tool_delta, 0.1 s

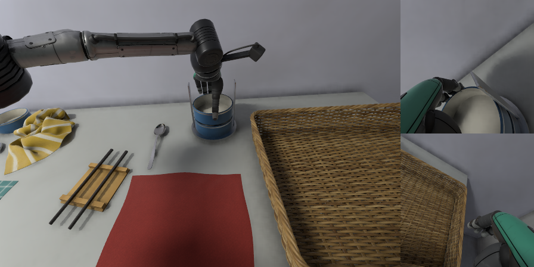R 449 127 43, 0 100 0, 32 0 95, 96, tips 15 -12 123, 21 106 124, 4 106 125, -13 107 122, -28 104 102. L 18 281 467, -2 100 0, -3 0 -100, 96, tips 16 19 119, 22 -109 122, 5 -109 124, -13 -106 122, -28 -102 104. Base. Head 20 26. Camera 369, -6 64 76, 100 9 0

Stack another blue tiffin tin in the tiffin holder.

R500500500 L500500505t497487503i499518505m501509501r501507502l500500500 B500500500 E500501
